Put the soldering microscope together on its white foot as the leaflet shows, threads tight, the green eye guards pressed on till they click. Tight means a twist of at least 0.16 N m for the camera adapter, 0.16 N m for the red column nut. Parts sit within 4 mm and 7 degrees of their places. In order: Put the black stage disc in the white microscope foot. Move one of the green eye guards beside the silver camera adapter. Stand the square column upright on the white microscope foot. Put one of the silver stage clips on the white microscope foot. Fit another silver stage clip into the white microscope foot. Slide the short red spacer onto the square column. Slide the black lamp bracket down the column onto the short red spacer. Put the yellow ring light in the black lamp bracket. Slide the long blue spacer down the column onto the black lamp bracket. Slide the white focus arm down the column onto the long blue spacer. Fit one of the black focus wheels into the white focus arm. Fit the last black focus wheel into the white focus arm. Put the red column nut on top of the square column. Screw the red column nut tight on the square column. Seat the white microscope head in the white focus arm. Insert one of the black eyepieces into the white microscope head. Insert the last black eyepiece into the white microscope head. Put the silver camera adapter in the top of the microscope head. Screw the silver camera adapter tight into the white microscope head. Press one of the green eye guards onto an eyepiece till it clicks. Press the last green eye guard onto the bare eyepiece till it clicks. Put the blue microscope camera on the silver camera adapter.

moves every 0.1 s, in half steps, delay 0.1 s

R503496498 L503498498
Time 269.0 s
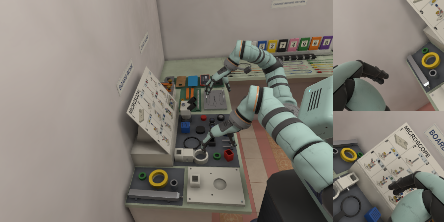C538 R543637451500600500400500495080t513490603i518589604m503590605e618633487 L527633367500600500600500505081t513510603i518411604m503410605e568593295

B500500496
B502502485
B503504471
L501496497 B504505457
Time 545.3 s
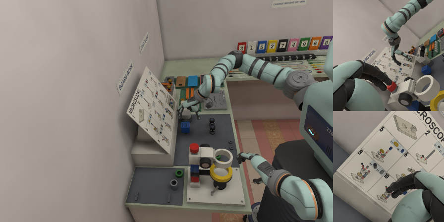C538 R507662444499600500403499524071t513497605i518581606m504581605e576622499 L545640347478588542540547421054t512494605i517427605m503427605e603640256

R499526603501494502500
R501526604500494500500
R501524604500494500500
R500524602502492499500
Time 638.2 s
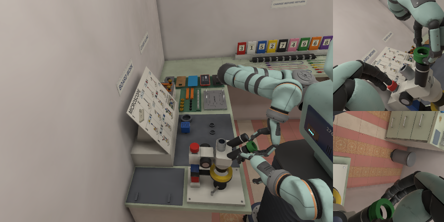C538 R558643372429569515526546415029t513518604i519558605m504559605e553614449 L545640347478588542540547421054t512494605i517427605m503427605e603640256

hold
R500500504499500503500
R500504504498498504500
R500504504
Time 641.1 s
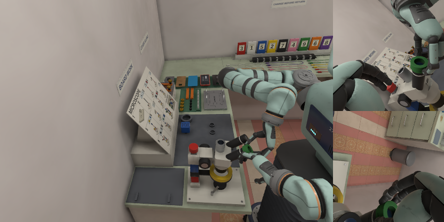C538 R555647373427567513527545415021t510522603i520550603m501563605e552621452 L546640346478588542539547421054t512494605i517427605m503427605e602640256

R476516507
hold
R475518508
hold
R480512505t504528487i498488495m502479494
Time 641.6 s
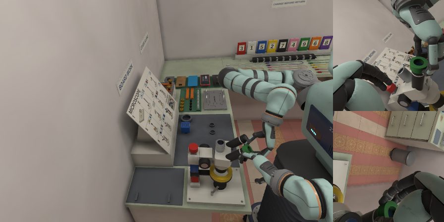C538 R553649373427567514526546415002t514535600i518541600m502558605e552623453 L546640347478588542540547421054t512494605i517427605m503427605e602640256

Rt503519490i498488495
Rt503517492m501489497 L508496502498500501500
L508496502
Rt504517491i497486493m501487495
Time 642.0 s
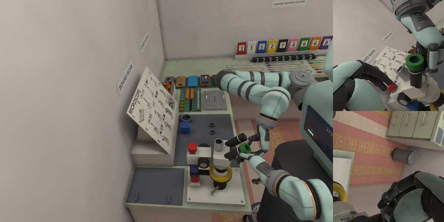C538 R551650373428568514527546415000t513541598i519542602m503551604e552623452 L545640347478589541540547421054t512494605i517427605m503427605e602640256

Rt504517490i497484492m500487495
R501498502500500500500
hold
R499496503t505515490i499487493
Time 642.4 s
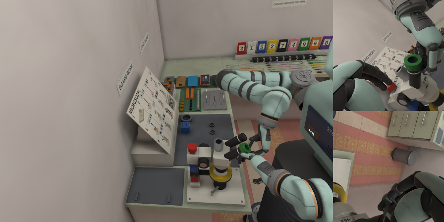C538 R552650373428568514527546415000t511543598i518539602m503548604e552623452 L545640347478589541540546421054t512494605i517427605m503427605e602640256

hold
Rt505514490
Rt505513491i501489495
Rt503506495i502494498m501493497
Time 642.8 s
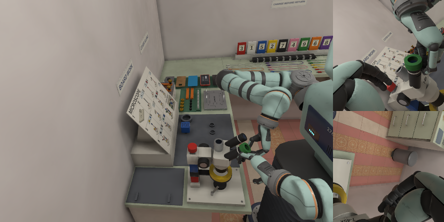C538 R552650373428568514527546415000t510543598i516538601m503548604e552623452 L545640347478589541540546421054t512494605i517427605m503427605e602640256

Rt503500499i503500501m501495499
Rt502493502i503505503m501498500
Rt500485504i500511505m500501500
Rt499486504i500509504m500501500
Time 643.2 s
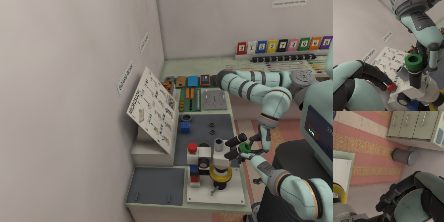C538 R552650373428568514527546415000t512541597i520540603m504547605e552623452 L545640347478589541540546421054t512494605i517427605m503427605e602640256

Rt499491503i500504502m499500500
Rt500509496i499490495m500494497
Rt503524488i498481489m500488495
Rt503526487i497482489m501487494
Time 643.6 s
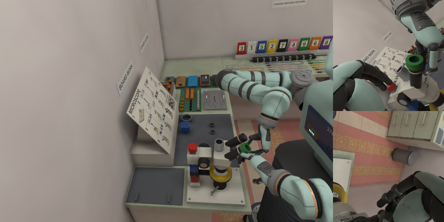C538 R552650373428568514527546415000t513535599i520541604m503550605e552623452 L545640347478589541540546421054t512494605i517427605m503427605e602640256

Rt503519490i499488492
Rt504510495i502492496m501492496
Rt503501499i503498500m500496498
Rt502494502i503503502m499499499
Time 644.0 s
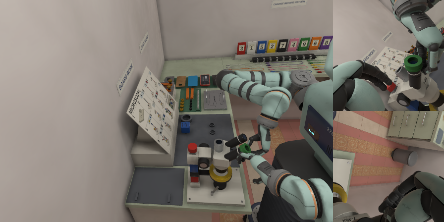C538 R552650373428568514527546415000t510542597i518539602m504547604e552623452 L545640347478589541540546421054t512494605i517427605m503427605e602640256

Rt500486504i500510504m499501500
Rt500487504
Rt501494502i499503501m500499499
Rt502513496i499490496m500493497
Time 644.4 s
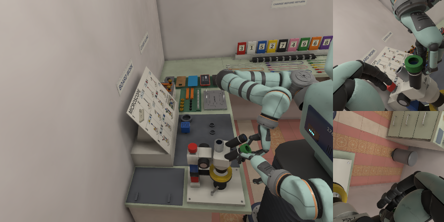C538 R552650373428568514527546415005t511530601i519547606m504550605e552623452 L545640347478589541540546421054t512494605i517427605m503427605e602640256

Rt505526488i498481490m500488495
Rt505527486i498482489m500487494
Rt504518490i499487492m500490495
Rt504508496i501493497m501493497
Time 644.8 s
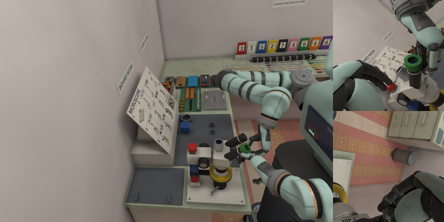C538 R552650373428568514527546415000t509542597i516538601m503547604e552623452 L545640347478589541540546421054t512494605i517427605m503427605e602640256

Rt503500499i502500501m501496498
Rt502493502i502505503m501498499
Rt500486504i500510504m500501500
hold
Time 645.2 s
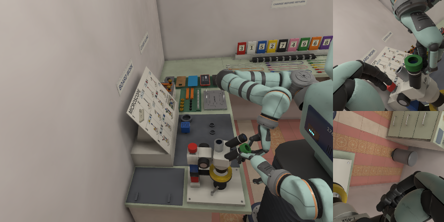C538 R552650373428568514527546415000t511541598i519540603m504547604e552623452 L545640347478589541540546421054t512494605i517427605m503427605e602640256

Rt500491503i500504502m499500500
Rt502511496i499491496m499493497
Rt504525488i498482490m500488495
Rt505528486i498481489m500487494
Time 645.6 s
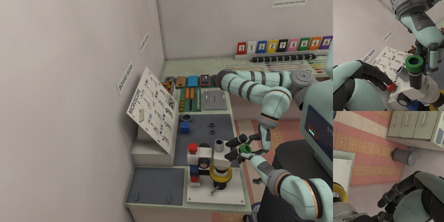C538 R552650373428568514527546415000t512535600i519542604m504549605e552623452 L545640347478589541540546421054t512494605i517427605m503427605e602640256

Rt504516492i500489493m500490495
Rt504506497i502495498m500494497
Rt503498500i503501501m501497498
Rt503490503i504506504m501499500
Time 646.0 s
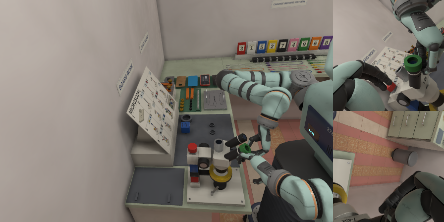C538 R552650373428568514527546415000t509542598i517539602m503547604e552623452 L545640347478589541540546421054t512494605i517427605m503427605e602640256

Rt501486504i501509504m500501500
hold
Rt501496501i500502500m500498499
Rt502514495i499490495m500492497
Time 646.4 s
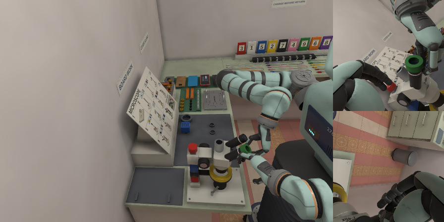C538 R552650373428568514527546415006t511530601i519547606m504550605e552623452 L545640347478589541540546421054t512494605i517427605m503427605e602640256

Rt504527488i498481490m500488495
Rt505527487i498482490m500487494
Rt503514493i499489494m500491495
Rt504504498i502495498m500494497
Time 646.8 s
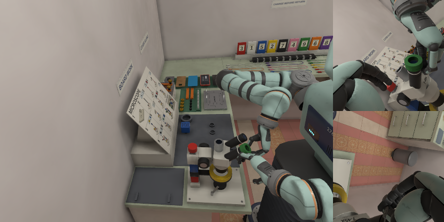C538 R552650373428568514527546415000t509542598i516539602m504548605e552623452 L545640347478589541540546421054t512494605i517427605m503427605e602640256

Rt503497501i503501502m500497499
Rt503490503i504507504m500499500
Rt501486504i501508504m500501500
Rt501489503
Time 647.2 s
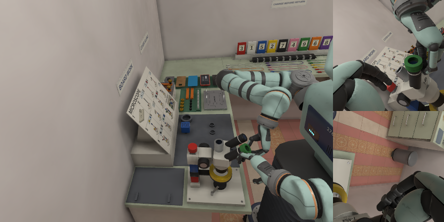C538 R552650373428568514527546415000t511537599i519542605m504548605e552623452 L545640347478589541540546421054t512494605i517427605m503427605e602640256

Rt501503499i499497498m500496498
Rt503520492i498485492m500490496
Rt505529485i498480488m500487494
Rt504521489i497487492
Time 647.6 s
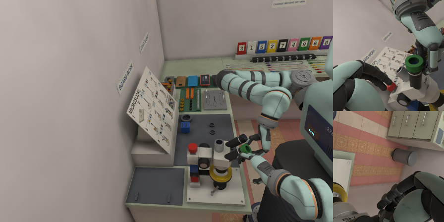C538 R552650373428568514527546415000t512540598i520538602m504548605e552623452 L545640347478589541540546421054t512494605i517427605m503427605e602640256

Rt502506497i498498499m500493496
Rt502496503i501503502m500495498
Rt501489506i502507504m500497499
Rt500482507i502511504m500500499
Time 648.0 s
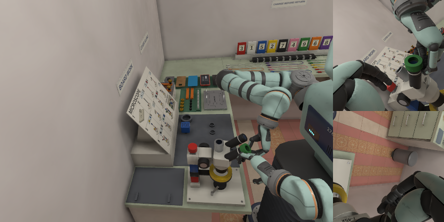C538 R552650373428568514527546415000t511545596i518537601m503549605e552623452 L545640347478589541540546421054t512494605i517427605m503427605e602640256

hold
hold
Rt501496501i500500501m500496499
Rt502515494i499489496m500491497
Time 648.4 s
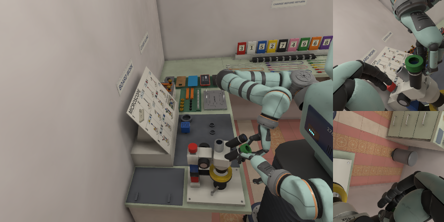C538 R552650373428568514527546415006t511530602i520547605m504551605e552623452 L545640347478589541540546421054t512494605i517427605m503427605e602640256

Rt504528486i498480490m500487495
Rt505527485i497481489m501486494
Rt504516491i498488493m501489495
Rt504507497i501494498m500492497 L502496503
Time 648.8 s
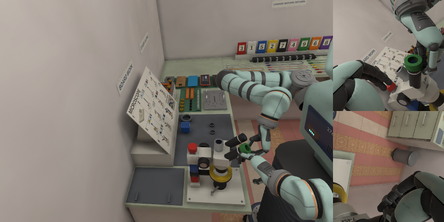C538 R552650373428568514527546415000t510543598i517538602m503547605e552623452 L545640347478589541540546421054t512494605i517427605m503427605e602640256

Rt502500500i502499501m499494498
Rt500486505i502509505m499501500
Rt500490505i500506504
Ri500504502
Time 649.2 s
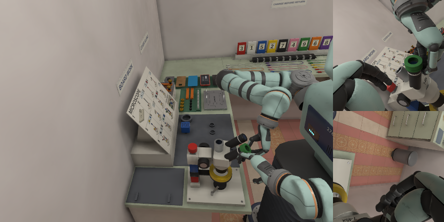C538 R552650373428568514527546415000t510537600i520542605m504549606e552623452 L545640347478589541540546421054t512494605i517427605m503427605e602640256

Rt501497502
Rt501500501i499499500m500499500
R501496502
R503498501t501501501i499500500
